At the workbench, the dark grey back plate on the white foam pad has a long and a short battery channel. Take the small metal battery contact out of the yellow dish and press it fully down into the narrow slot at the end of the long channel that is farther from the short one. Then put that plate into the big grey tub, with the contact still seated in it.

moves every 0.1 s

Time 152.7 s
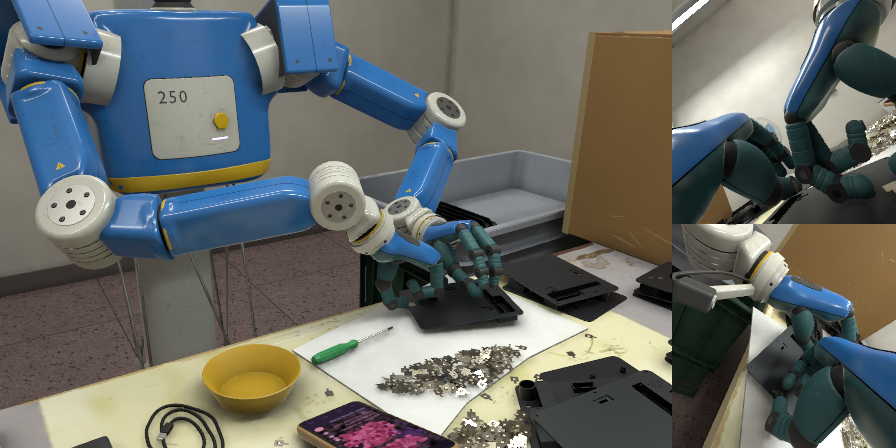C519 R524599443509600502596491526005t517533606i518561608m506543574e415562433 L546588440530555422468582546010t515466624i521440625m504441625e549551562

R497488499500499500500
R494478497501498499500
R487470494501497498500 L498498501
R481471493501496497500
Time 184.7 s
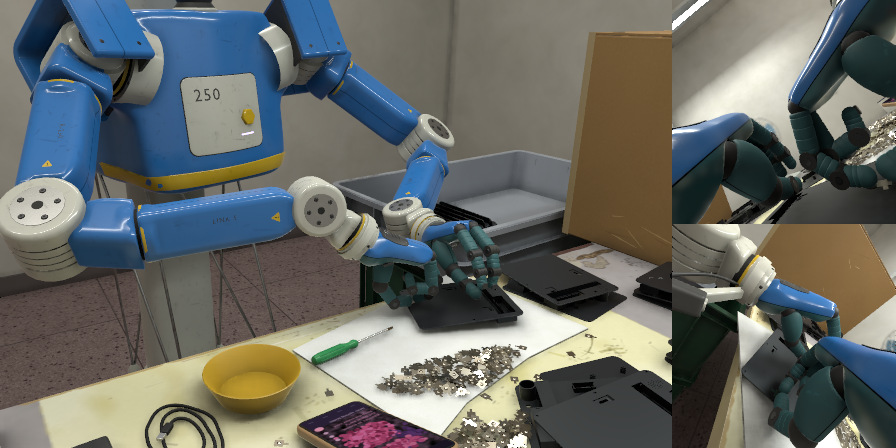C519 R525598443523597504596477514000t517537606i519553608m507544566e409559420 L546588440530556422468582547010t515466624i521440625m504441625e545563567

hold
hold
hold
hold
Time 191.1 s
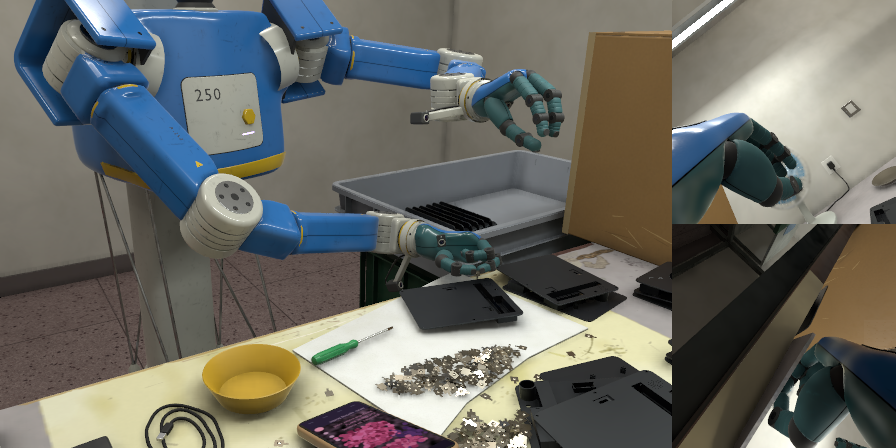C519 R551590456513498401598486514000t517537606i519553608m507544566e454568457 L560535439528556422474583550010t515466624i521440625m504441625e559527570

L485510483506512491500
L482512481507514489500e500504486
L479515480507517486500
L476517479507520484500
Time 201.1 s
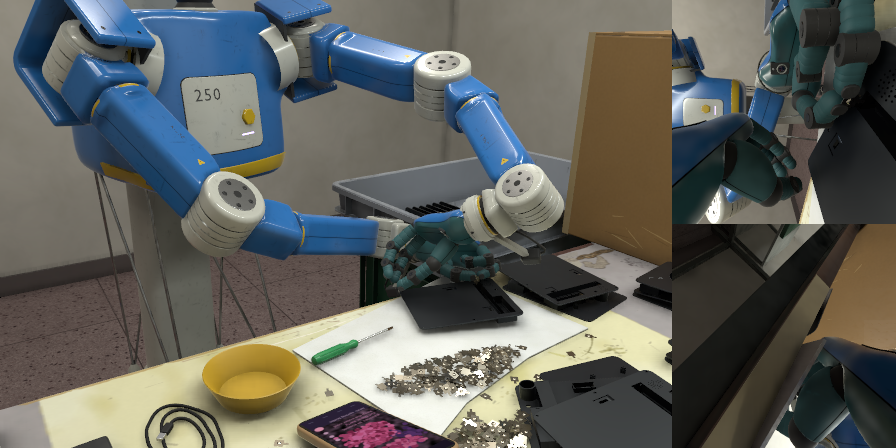C519 R550592455513498401598486514000t517537606i519553608m507544566e454567457 L520591454436574479544512411010t515466624i521440625m504441625e542527513

L499499508498509498500
L498499510498511498500
L498500511499511498500
L498500511499511498500e499494498
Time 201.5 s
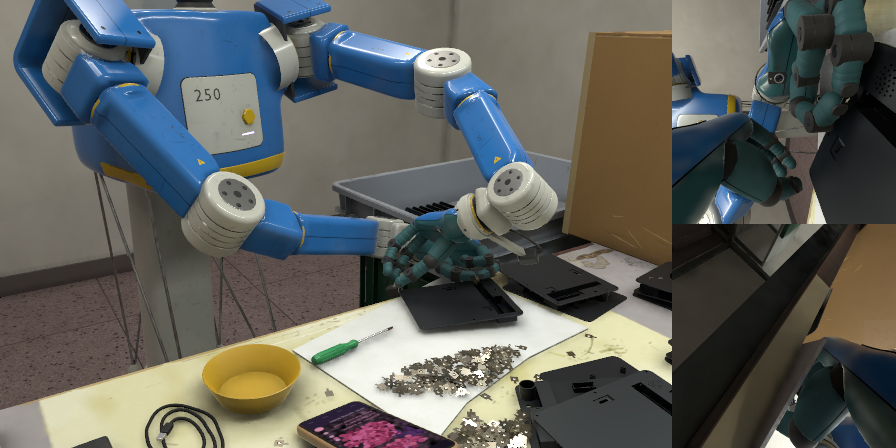C519 R550592455513498401598486514000t517537606i519553608m507544566e454567457 L520592458435575486531509405010t515466624i521440625m504441625e542526513

L498499511498511497500e501492499
L499499510498511497500e500492498
L498499509498510498500
L498499506499506499500
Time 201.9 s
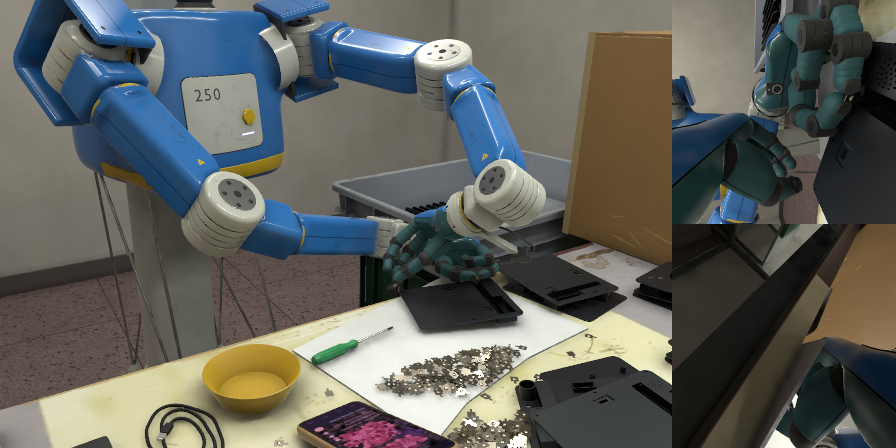C519 R550592455513498401598486514000t517537606i519553608m507544566e454567457 L520592462436577493517506402010t515466624i521440625m504441625e542522513

hold
hold
hold
L499499500
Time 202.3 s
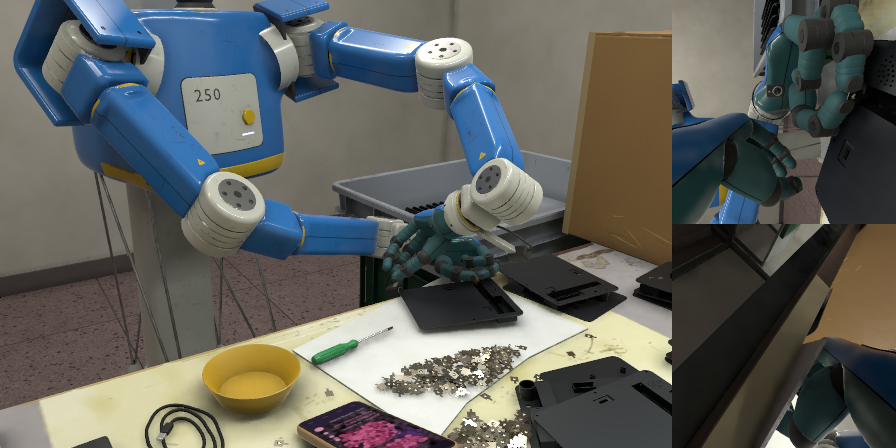C519 R550592455513498401598486514000t517537606i519553608m507544566e454567457 L520592463436577494515505401010t515466624i521440625m504441625e543522513

hold
hold
hold
hold
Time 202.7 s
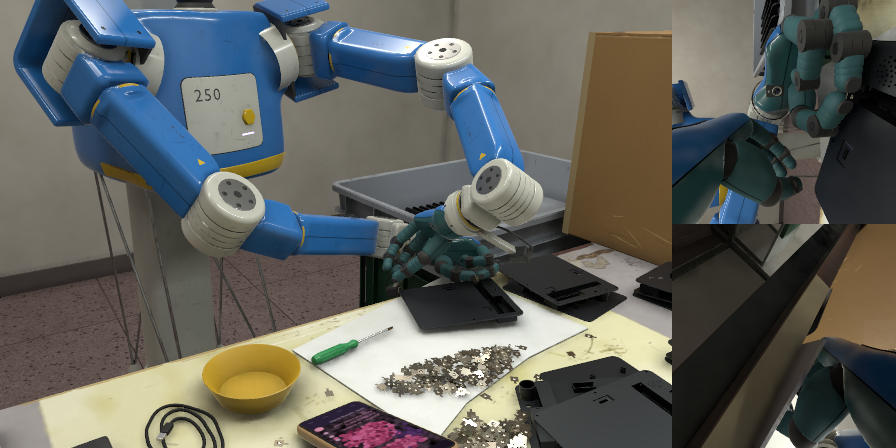C519 R550592455513498401598486514000t517537606i519553608m507544566e454567457 L520592463436577494515505401010t515466624i521440625m504441625e543522513

hold
hold
hold
hold
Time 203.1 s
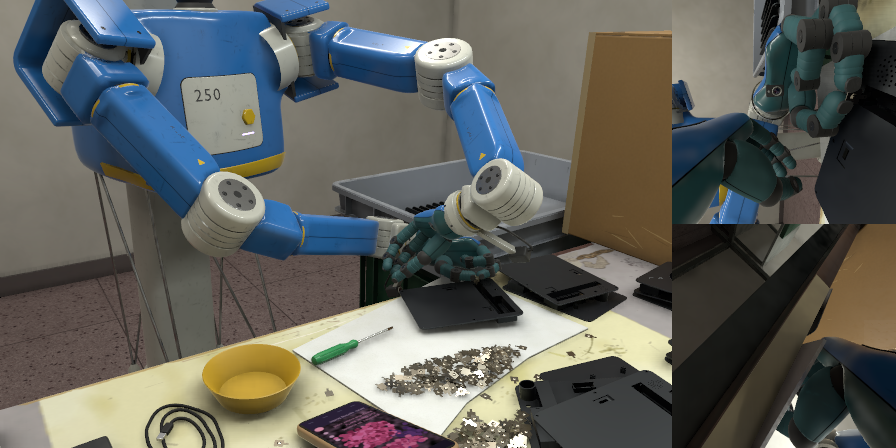C519 R550592455513498401598486514000t517537606i519553608m507544566e454567457 L520592463436577494515505401010t515466624i521440625m504441625e543522513

hold
hold
hold
hold
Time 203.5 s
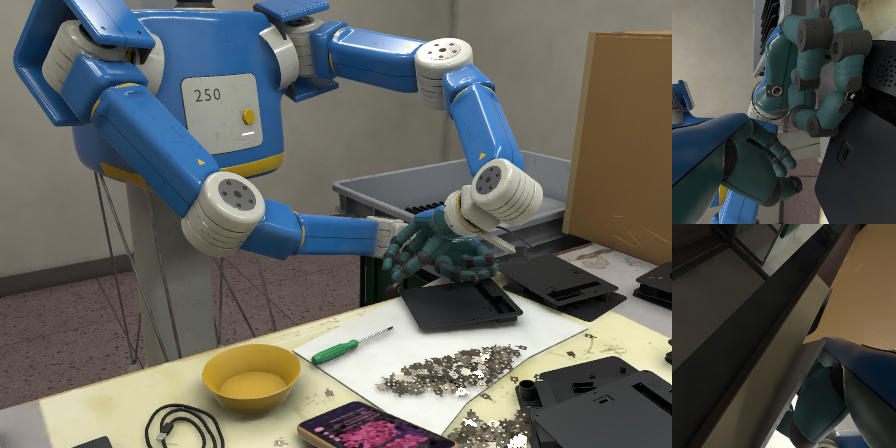C519 R550592455513498401598486514000t517537606i519553608m507544566e454567457 L520592463436577494515505401010t515466624i521440625m504441625e543522513

hold
hold
hold
hold
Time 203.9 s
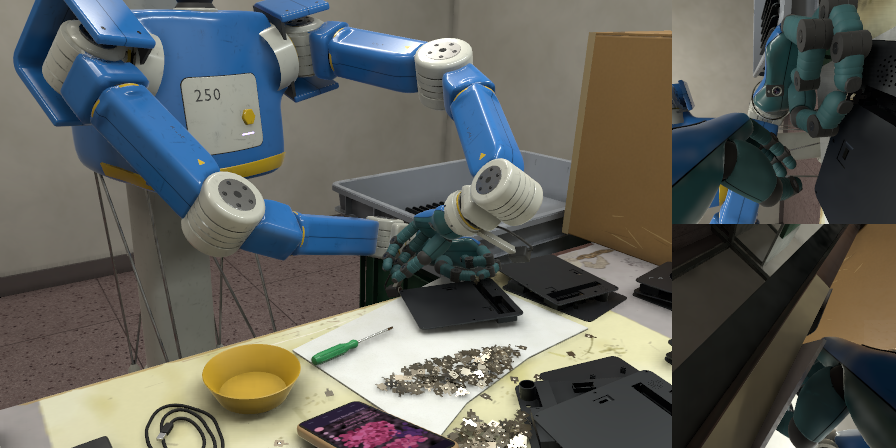C519 R550592455513498401598486514000t517537606i519553608m507544566e454567457 L520592463436577494515505401010t515466624i521440625m504441625e543522513

hold
hold
hold
hold
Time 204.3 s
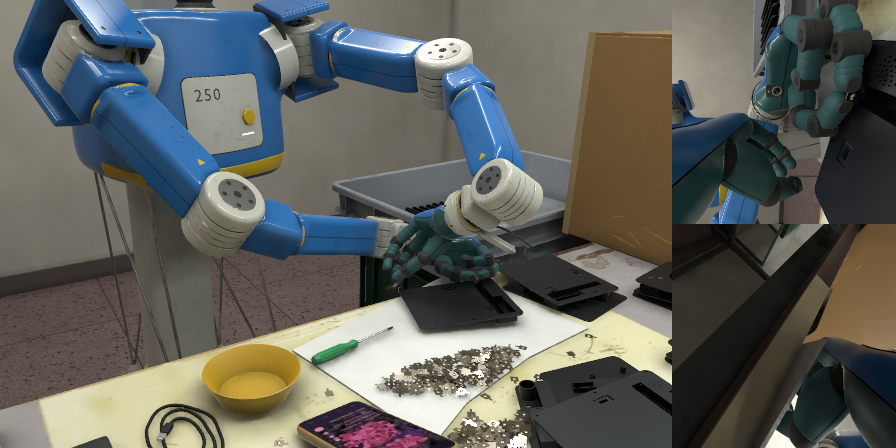C519 R550592455513498401598486514000t517537606i519553608m507544566e454567457 L520592463436577494515505401010t515466624i521440625m504441625e543522513

hold
hold
hold
hold
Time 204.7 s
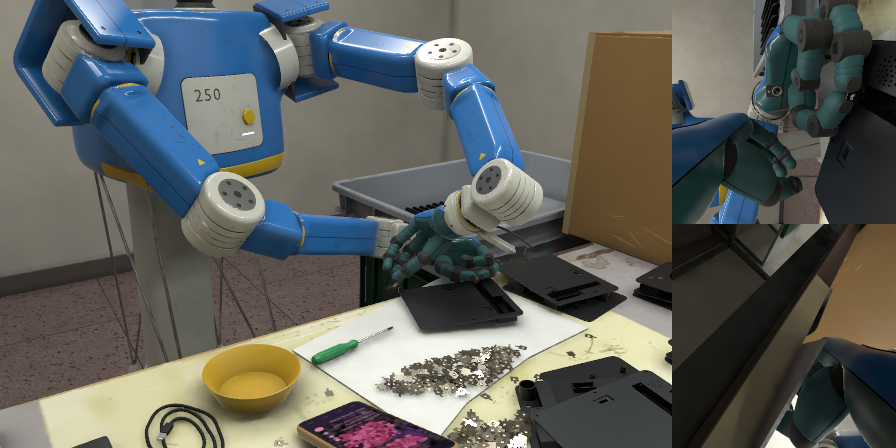C519 R550592455513498401598486514000t517537606i519553608m507544566e454567457 L520592463436577494515505401010t515466624i521440625m504441625e543522513

hold
hold
hold
hold
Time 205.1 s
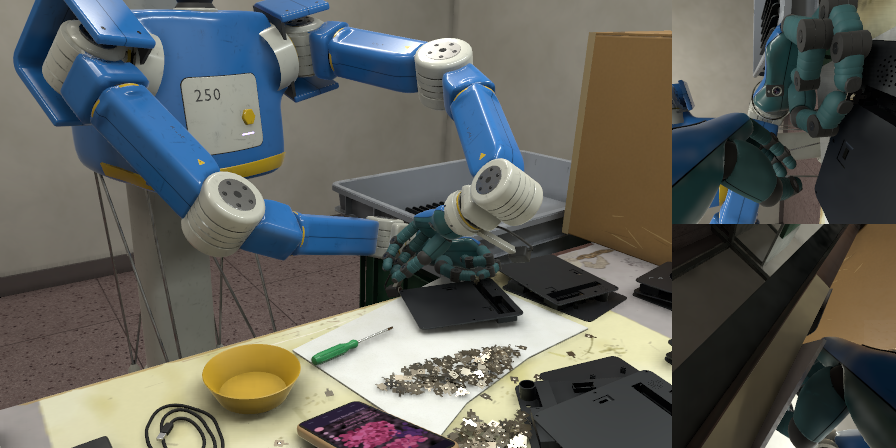C519 R550592455513498401598486514000t517537606i519553608m507544566e454567457 L520592463436577494515505401010t515466624i521440625m504441625e543522513

hold
hold
hold
hold
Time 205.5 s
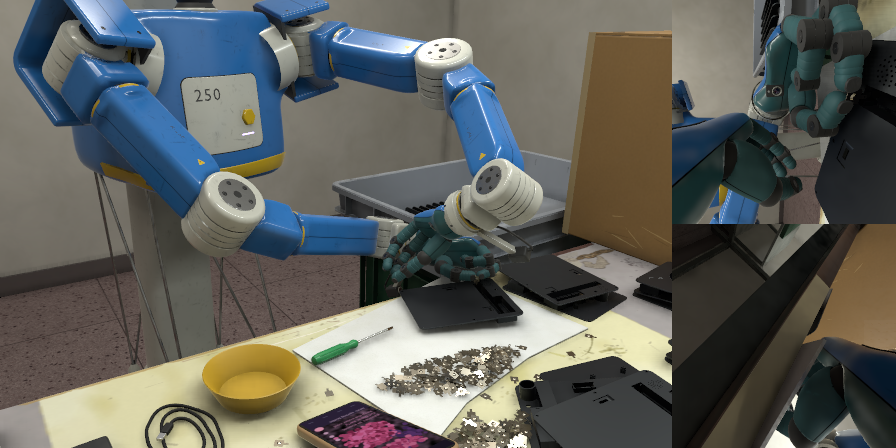C519 R550592455513498401598486514000t517537606i519553608m507544566e454567457 L520592463436577494515505401010t515466624i521440625m504441625e543522513

hold
hold
hold
hold
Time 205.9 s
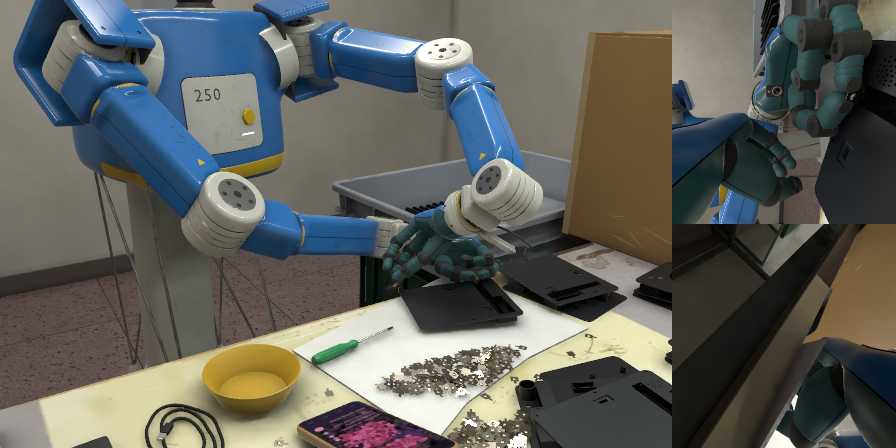C519 R550592455513498401598486514000t517537606i519553608m507544566e454567457 L520592463436577494515505401010t515466624i521440625m504441625e543522513

hold
hold
hold
hold
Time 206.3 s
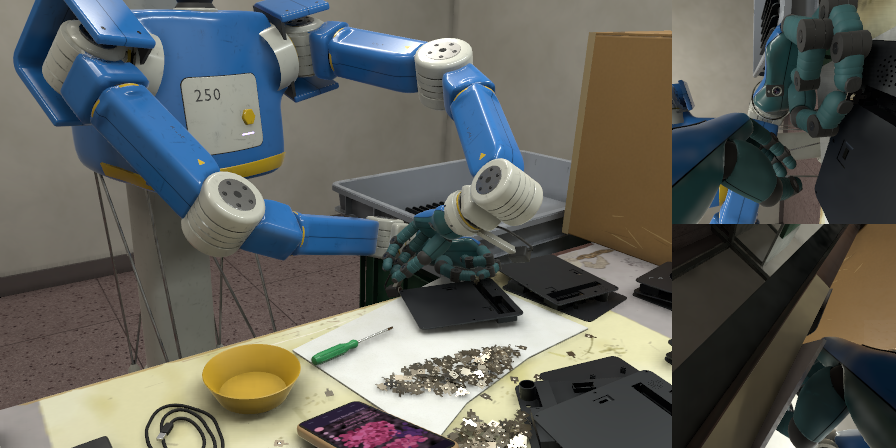C519 R550592455513498401598486514000t517537606i519553608m507544566e454567457 L520592463436577494515505401010t515466624i521440625m504441625e543522513

hold
hold
hold
hold
